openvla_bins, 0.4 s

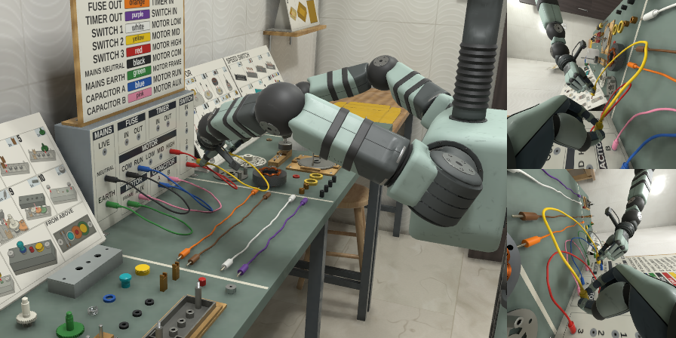R -67 -48 1613, -62 74 27, -36 4 -93, 2, tips 13 29 104, 13 51 105, 5 37 56, -8 35 50. L -119 -20 1481, -46 63 63, -36 51 -78, 2, tips 12 -29 104, 14 -50 105, 6 -37 56, -8 -35 49. Base. Camera 566, 3 -95 -32

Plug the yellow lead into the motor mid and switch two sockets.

125 129 130 128 128 127 0 128 128 128 128 128 128 128 128 128 128 128 128 125 130 129 128 128 128 0 128 128 128 128 128 128 128 128 128 128 128 128 171 130 128
